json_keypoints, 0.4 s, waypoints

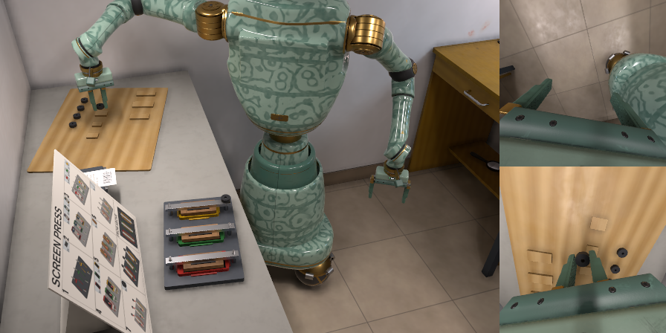R 277 -589 895, -1 0 -100, 62 -78 0, 25. L 83 406 528, 1 0 -100, 0 -100 0, 110. Base. Camera 1544 232 1744, -77 -19 -61, -23 97 0
{"right": {"points": [277.8, -588.4, 1014.8, 263.0, -571.2, 894.9, 290.9, -606.1, 894.8]}, "left": {"points": [82.1, 406.0, 647.6, 83.0, 341.2, 527.4, 83.2, 471.2, 527.7]}, "base": [0.0, 0.0, 0.000]}

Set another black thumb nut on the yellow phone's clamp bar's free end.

{"right": {"points": [347.5, -506.0, 1014.6, 329.5, -500.5, 894.7, 363.6, -511.3, 894.5]}, "left": {"points": [82.2, 406.2, 647.4, 83.1, 341.4, 527.3, 83.3, 471.4, 527.5]}}
